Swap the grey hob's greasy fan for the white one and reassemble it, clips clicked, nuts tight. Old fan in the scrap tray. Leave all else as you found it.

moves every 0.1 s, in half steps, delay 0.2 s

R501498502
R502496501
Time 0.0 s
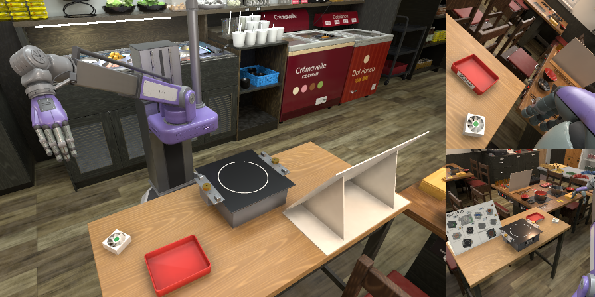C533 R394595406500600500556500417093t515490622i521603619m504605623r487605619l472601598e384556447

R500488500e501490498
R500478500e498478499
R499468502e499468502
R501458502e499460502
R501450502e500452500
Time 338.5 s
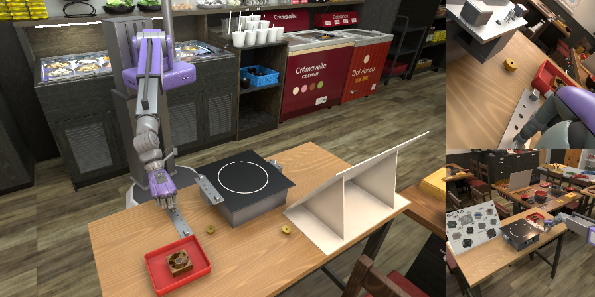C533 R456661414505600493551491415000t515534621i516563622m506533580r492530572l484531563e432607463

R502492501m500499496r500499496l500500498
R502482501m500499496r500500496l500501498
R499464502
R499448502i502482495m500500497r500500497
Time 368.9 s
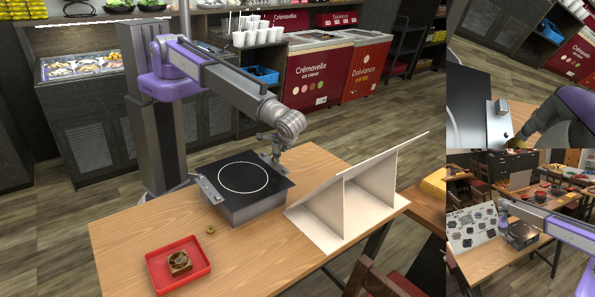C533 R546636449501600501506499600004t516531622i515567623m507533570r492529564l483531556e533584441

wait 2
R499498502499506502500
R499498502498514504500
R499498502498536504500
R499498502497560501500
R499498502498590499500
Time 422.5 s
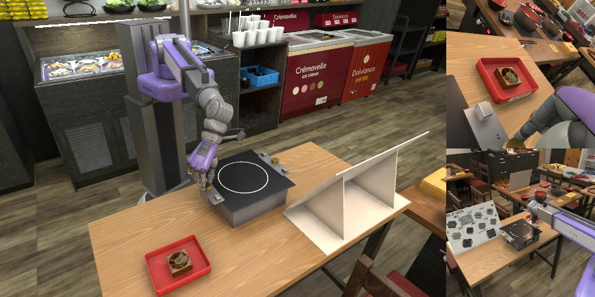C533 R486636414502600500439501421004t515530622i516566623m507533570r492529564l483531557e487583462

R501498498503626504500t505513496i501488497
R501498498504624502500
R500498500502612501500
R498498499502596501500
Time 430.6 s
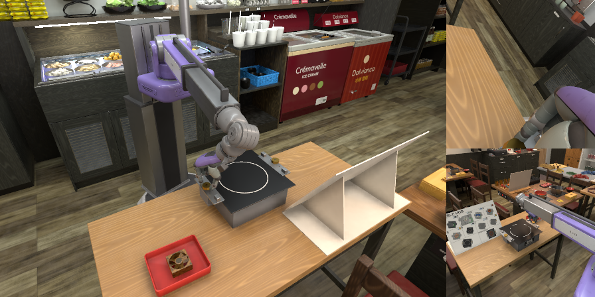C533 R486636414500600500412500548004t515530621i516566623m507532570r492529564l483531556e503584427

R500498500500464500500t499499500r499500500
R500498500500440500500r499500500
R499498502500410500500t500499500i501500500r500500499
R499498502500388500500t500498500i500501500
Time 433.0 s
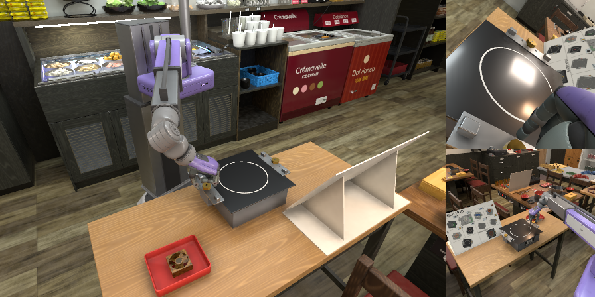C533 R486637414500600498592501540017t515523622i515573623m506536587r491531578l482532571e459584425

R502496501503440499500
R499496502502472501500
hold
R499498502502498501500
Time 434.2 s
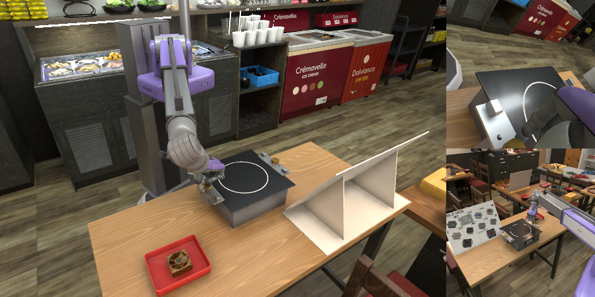C533 R486636414500600500549500587011t515525622i515567623m506536587r491531578l482532571e471584412

R499498502500506500500t500501499i500501500
R499498502500508500500t501506498i501494500m500499498r500499497l501500498
R499498502500520500500t501511496i501489498m500498496r500499496l501499496
R499498502498538499500t501513496i501489498m500498496r500499496l502499496
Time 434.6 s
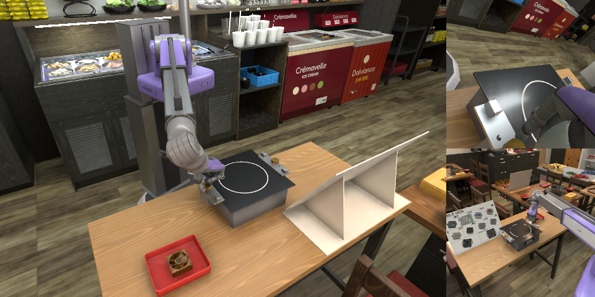C533 R486636414500600500551500586010t515528622i515569622m506536587r491531578l482532571e470584412

R499498502498570499500t502511497m500498496r500499496l502499496
R499498502500596500500t502511497m500498496r500499496l502500496
R499498502500612500500t502512497i501490498m500498496r500499496l501499496
R499498502498616499500t502513496i502489498m500499496r500499496l501499496
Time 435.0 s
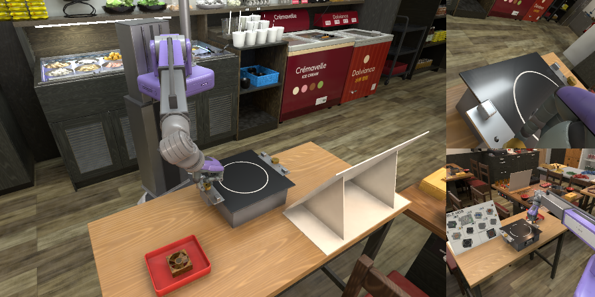C533 R486637413500600500571500570006t515529621i516566622m506534583r492530575l483531566e465584416

R498498504498618499500m500499496r500499496l500499496
R500498504498616499500i501489498m500499496r500499496
R501498503498618499500m501499496r500499496l500500498
R501498503498616499500m501499496r500500496l500501498
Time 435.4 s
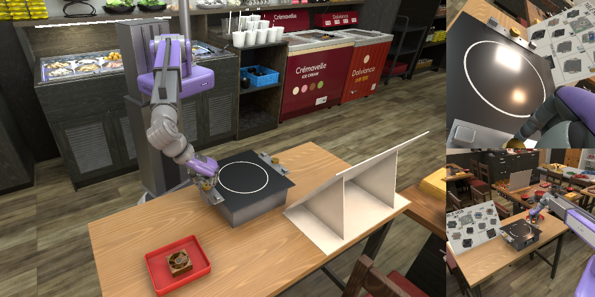C533 R486637413499600501600501503005t514529621i516566623m506532578r492529570l484530560e456584433

R501498503497616501500
R501498503497616501500m500500497r500500497
R501498503497616501500
R501498503497616501500m500501498r500500497
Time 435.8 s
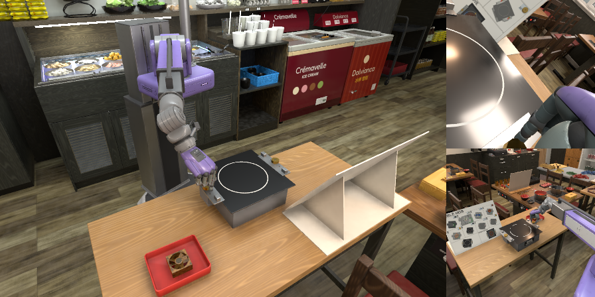C533 R486637414500600501573501432004t514530621i515566623m507531573r492528566l483531557e459583454

R502498501498618504500
R502498501498616504500
R502496501498616504500
R500496500498616504500
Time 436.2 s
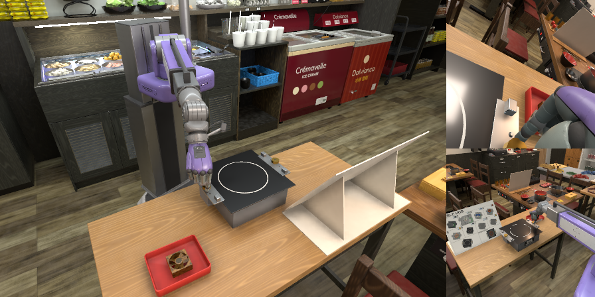C533 R486637414501600501495501400004t514530621i515567623m507532571r492528564l483531557e477583465

R501498498501618503500
R501498498501618503500
R500496500501618503500
R500496500501618503500
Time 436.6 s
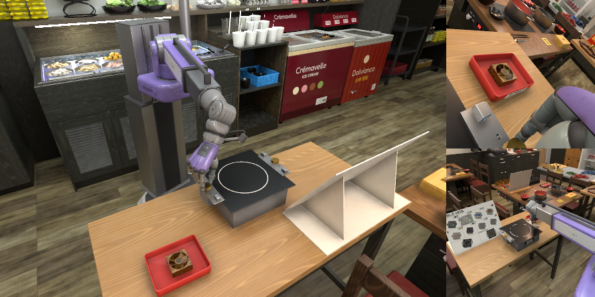C533 R486637414502600500426501432004t514530621i515567623m507532571r492528564l483531557e495583456

R500496500504616502500
R500496500504614502500
R500496500504600502500
R500496500504580502500
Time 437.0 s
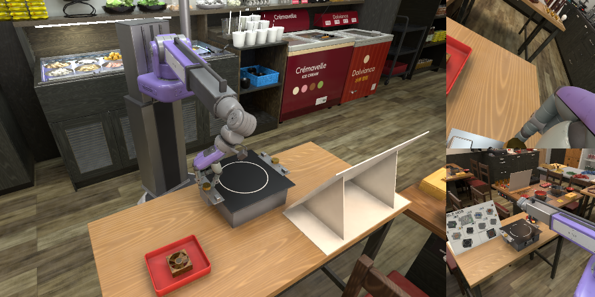C533 R486637414501600499400501494004t515530621i515567623m507532571r492528564l483531557e502584443

R500496500503546499500
hold
hold
hold
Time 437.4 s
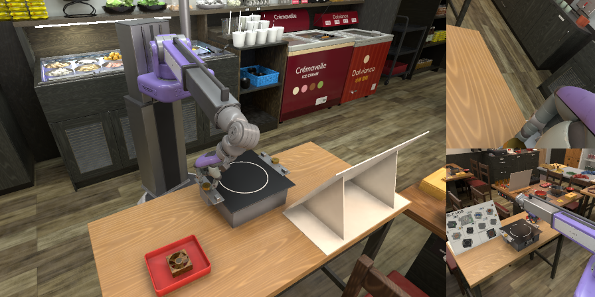C533 R486637414500600499411500546004t515530621i515567623m507532571r492528564l483531557e503584427

R499498502500496500500t501505499i501493499r500500499
R499498502500486500500t500499500i500499500r500501500
R499498502500464500500i500501500r499500500
R499498502500440500500r500500499
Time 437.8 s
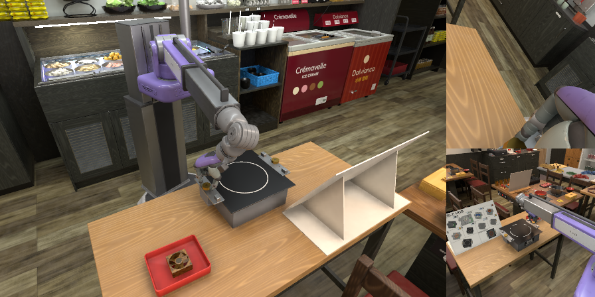C533 R486637414500600500411500546005t515530621i515567623m507532571r492528564l483531557e502584427

R499498502500410500500t500499500i500501500r500500499
R499498502498390499500i500501500
R499498502497378501500t500494500i500505500m500500501r500500501l500500501
R499498502497374501500t500493500i500505500m500500506r500500503l500500502
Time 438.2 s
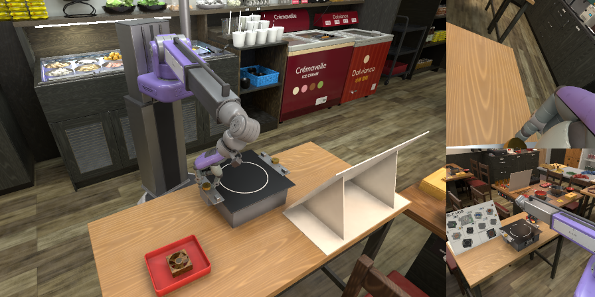C533 R486637413501600501400501503007t515528621i515569623m507532571r492528565l483531557e503584436

R499498502497374501500i500503500m499502510r499502509l500500509
R498496504498376499500t500498501m499501508l500500506
R498496504498376499500m499501503r499501505l500501508
R496498503496376498500m500501503r500501503l500501506
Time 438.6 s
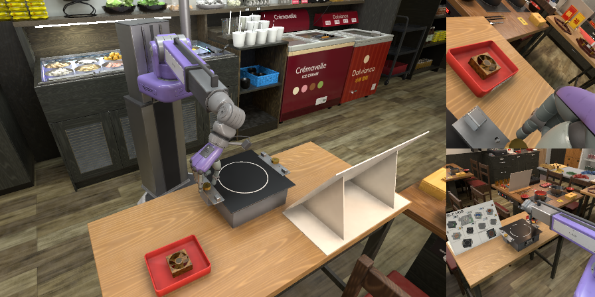C533 R487637414500600501439501421017t515522622i515573623m507533579r492530572l483531563e490583460

R497498501497378496500m500501503r500501503l500501506
R497496501497382496500m500501503r500501503
R496496498497384496500m500501503
R496498498499384497500m500501503
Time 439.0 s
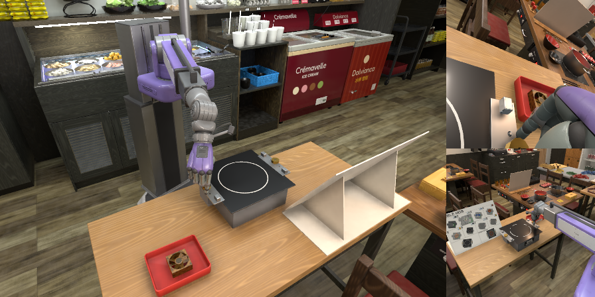C533 R487637414499600501505501400017t515522622i515573623m507534582r491531577l482532569e476583465

R498498499499380497500m500501503l500501501
R500496500500376496500m500501502
R498496499500374496500
R498496499502374496500
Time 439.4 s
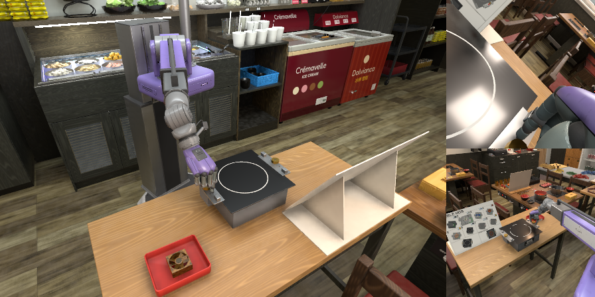C533 R486637414498600500574501433017t515522622i515573623m507535585r491531578l482532570e461583456

R498496499501374498500
R500496500503376499500
R500498500503374499500
R500498500503374499500
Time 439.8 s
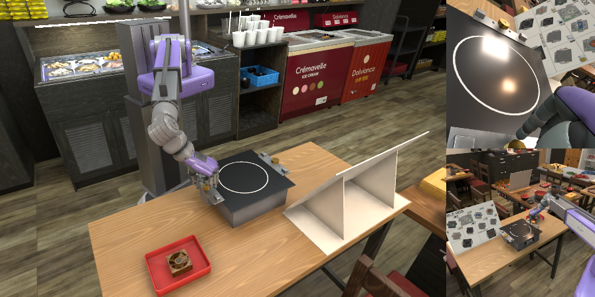C533 R486637414499600498600501509018t515522622i515573623m507536586r491531578l482532570e456584436

R500498500504388500500
R500496500504408502500
R500496500504440502500
R500498500502470501500
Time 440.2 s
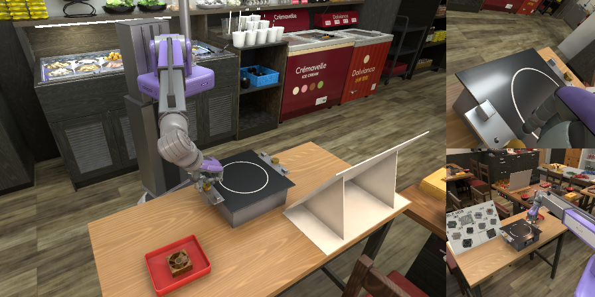C533 R486637414500600499559501581018t515522622i515573623m507536586r491531578l482532570e468584414

R499498502
R499498502
hold
Rt500504500i500496500
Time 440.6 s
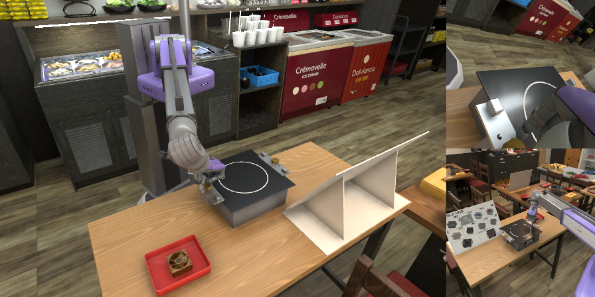C533 R486637414500600500548500588018t515522622i515573623m507536586r491531578l482532570e471584412

Rt500506500i500493500
R499498502500502500500t500506499i500493499
R499498502500504500500t500506499i500493499
R499498502500504500500t500505500i500501500
R499498502500504500500t500503499i500498500
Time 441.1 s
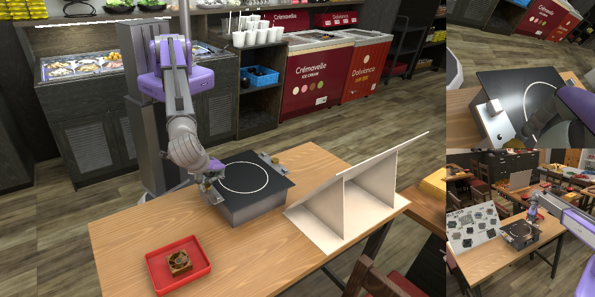C533 R486637413500600500548500588010t515527622i515567623m507536586r491531578l482532570e471584412

R499498502500504500500t501507498i501493499m500499498r500499497l501499498
R499498502500506500500t502512496i502486498m500498496r500499496l501499496
R499498502500510500500t502512496m500498496r500499496
R499498502500524500500t502514496i502486497m500498496r500499496l502499496
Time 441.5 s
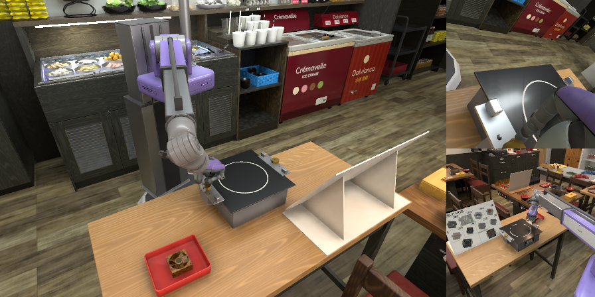C533 R486637413500600500551500586008t514529622i515567623m507536586r491531578l482532570e470584412

R499498502498544499500t502515496i502486497m500498496r500499496l502500496
R499498502498576499500m500499496r500499496l501500496
R499498502498600499500t502515495m500499496r500499496l501499496
R499498502501614498500m500499496r500499496l500499496
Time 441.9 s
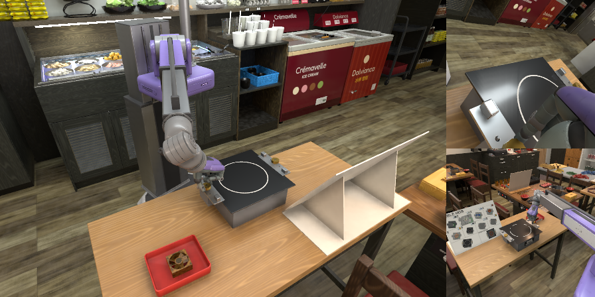C533 R486637413500600500568500574005t515529622i516565623m507533580r492530573l484531563e465584417

R499498502501616498500m500499496r500499496
R499498502498618499500t503515495m500499496r500499496
R500498504498616499500m500500497r500500496l500501499
R500498504498616499500
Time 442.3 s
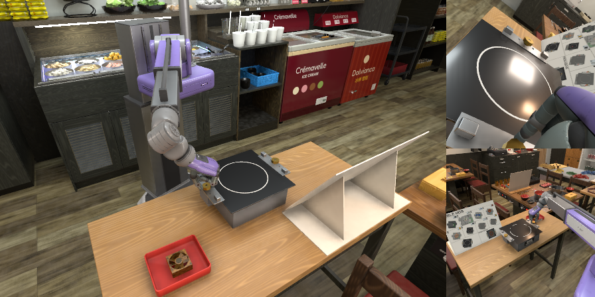C533 R486637413500600501598500518004t514529622i516565623m507532576r492529569l484530559e457584429

R501498503498616499500m500501498r500500497l500501499
R501498503497616501500
R501498503497616501500m500501498r500500497
R501498503497616501500
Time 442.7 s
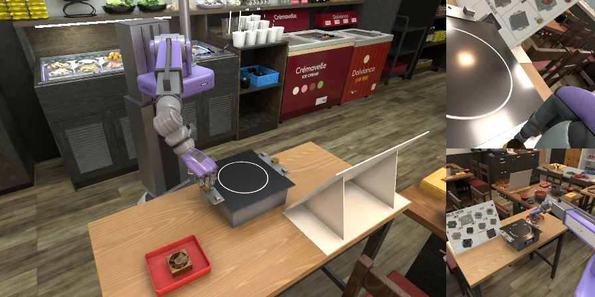C533 R486637413500600501582501443004t514529622i516565623m507532572r492529566l483531557e457583450

R503498504497616501500
R503498504498616504500
R504498502498616504500
R502498501498616504500
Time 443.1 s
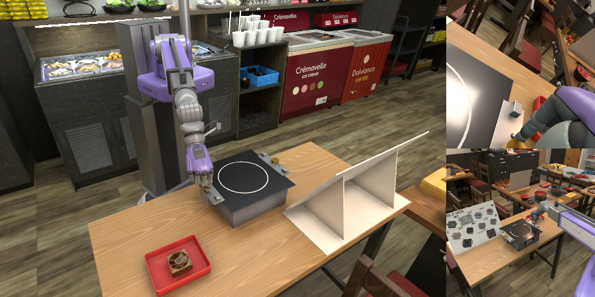C533 R486637414501600501520501402005t514530622i516566623m507533571r492528564l483531556e469583464

R502498501498616504500
R502498501501618503500
R502498501501618503500
R501496498501618503500t504513496m500500499
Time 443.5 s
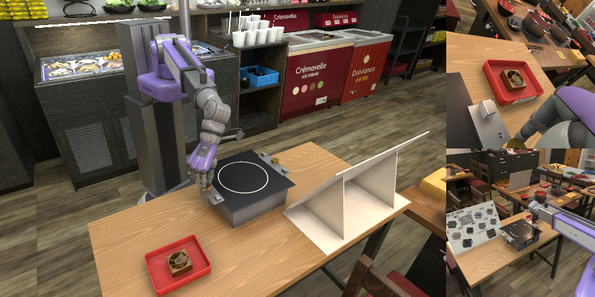C533 R486637414501600500446501416004t514530622i516566623m507533571r492528564l483531556e487583462

R501496498501616503500
R503498499502616501500
R500498500502612501500
R500496500504598500500
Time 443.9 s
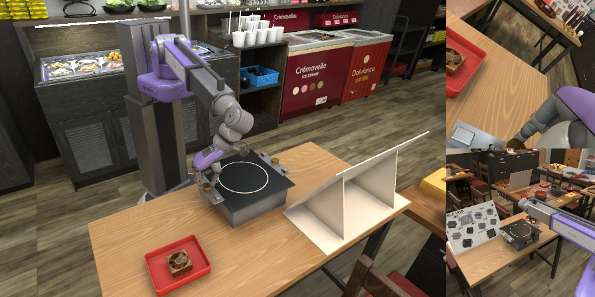C533 R486637414501600499402501478005t515530622i516566623m507533570r492528564l483531556e501584446

R500496500504572500500
R500496500503540499500
R500496500502516501500
hold
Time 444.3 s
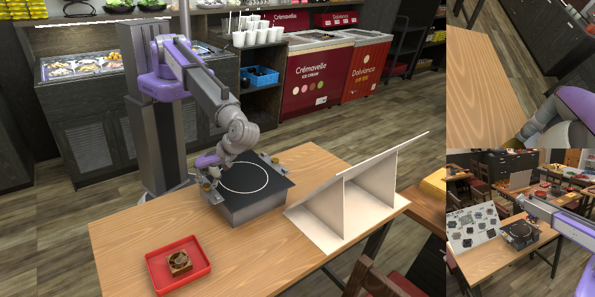C533 R486637414500600499409501541005t516530622i516566623m507533570r492528564l483531556e503584429

hold
R500498500500494500500t502509497i501491498
R500498500500484500500t500502500i500498500r500500499
R500498500500462500500t500499500i500501500r500500501
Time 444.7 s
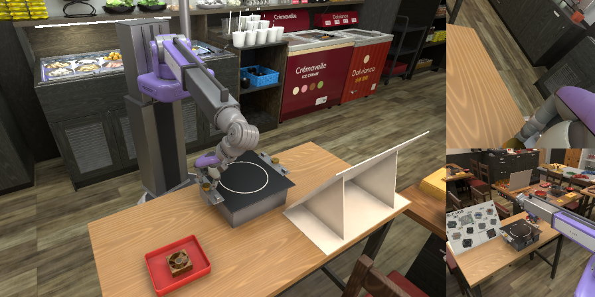C533 R486637414500600500412500548005t516530622i516566623m507533570r492528564l483531556e503584427

R499498502500440500500r499500500
R499498502500412500500t500499500r500500499
R499498502500390500500t500498500i500501500r500500499
R499498502498378499500t500496500i500503500
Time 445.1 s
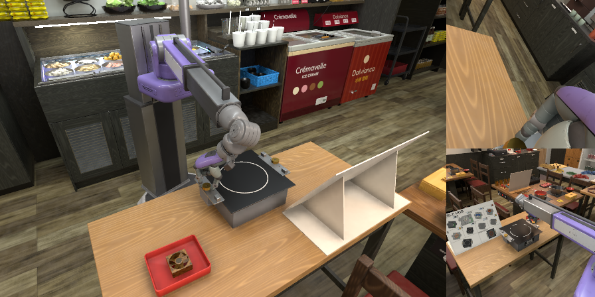C533 R486637413500600500404500527007t516529622i515568623m507533570r492528565l483531556e504584432

R498498504498374499500t499492500i500506500m500500505r500500503l500500505
R498498504497374501500t499494500i500504500m500501506r500501506l499500506
R499496502497374501500t500497500m500502511l500499508
R499498502498374499500m500501505r499503506l500501506
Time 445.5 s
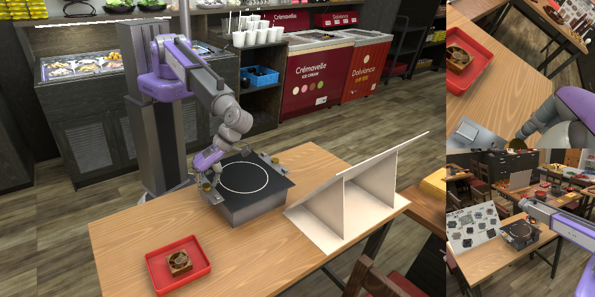C533 R486637414500600501417501444015t515523622i515573623m507533573r492528567l483531559e495584456

R496496503497376496500m499500507r499502505l500501503
R496498503497380496500m499501506r499502504l500501502
R497496501496384498500r500501503l500501502
R498498499496384498500r500500502l500501503
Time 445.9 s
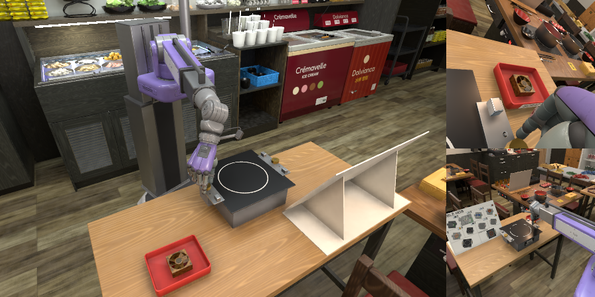C533 R487637414499600502476501403017t515521622i515573623m507534580r491531574l482531565e481583464

R496498498499382497500m500502502r500500502l500501505
R496498498500380496500l500500504
R498496499502376496500l500500501
R500496500500374496500l500500501
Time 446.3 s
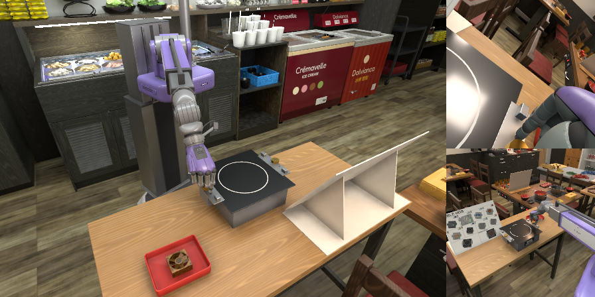C533 R486637414498600500559501419018t515521622i515574623m506536586r491532578l482532569e461584456

R500496500502374496500
R498498499502374496500
R500496500503374499500
R500496500503376499500
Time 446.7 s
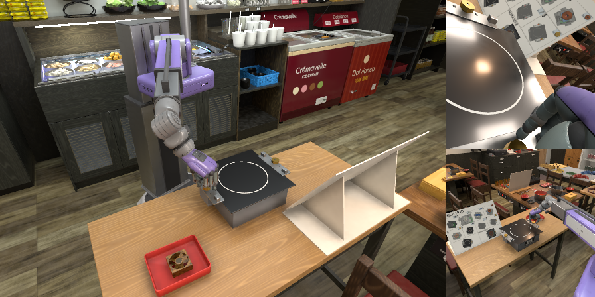C533 R486637414499600499598501478019t515521622i515574623m506537587r491532578l482532570e455584441

R500496500503376499500
R500498500503388499500
R500498500502408501500
R500498500504440502500
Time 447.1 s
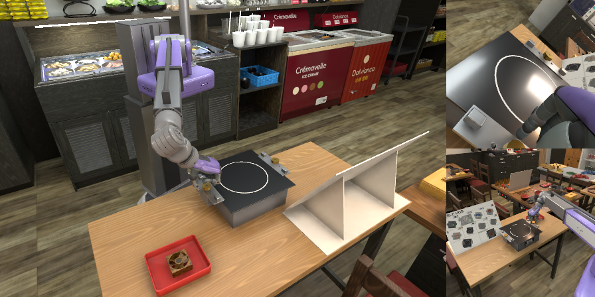C533 R486637414500600499582501558019t515521622i515574623m506537587r491532578l482532570e462584420

R499496502504470502500
hold
R499498502
hold
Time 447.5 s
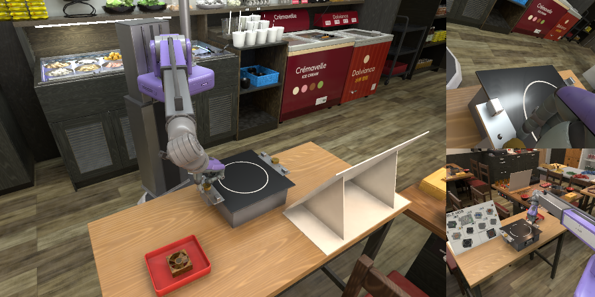C533 R486637414500600500548500588019t515521622i515574623m506537587r491532578l482532570e471584412

hold
R499498502500502500500t500501500i500498500
Rt500504500i500495500
R499498502498504499500t500505500i500494500
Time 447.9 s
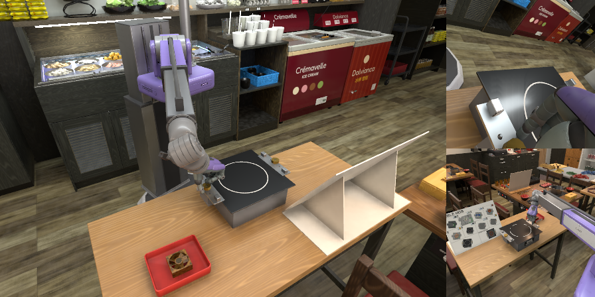C533 R486637413500600500548500588018t515522622i515573623m506537587r491532578l482532570e471584412

Rt500505500i500493500
R499498502500504500500t499504500i500494499
R499498502500504500500t499504500i500494499
R499498502500506500500t499500500i499500500
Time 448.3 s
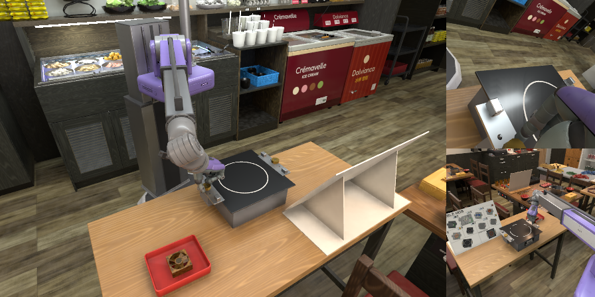C533 R486637414500600500550500587010t515527622i515567623m506537587r491532578l482532570e471584412

R499498502500508500500t501505498i501495499m500499499r500499498
R500498500500520500500t502510497i502489498m500498496r500499496l501499497
R499498502500538500500t502514496i502486497l502499496
R499498502500570500500t502513496m500498496r500499496
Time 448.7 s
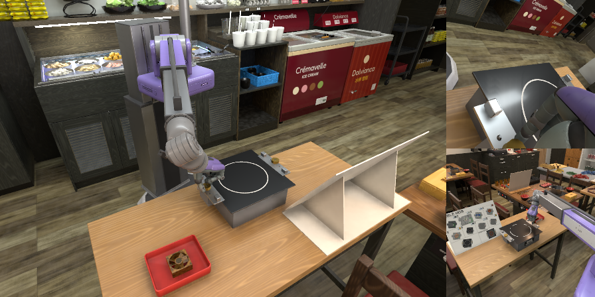C533 R486637414500600500555500583008t515528622i516566623m506536586r491531577l482532569e469584413

R499498502500598500500m500498496r500499496l502500496
R499498502498612499500m501498496r500499496l501499496
R498496504498616499500m501499496r500499496l501499496
R498498504498618499500m500499496r500499496l501499496
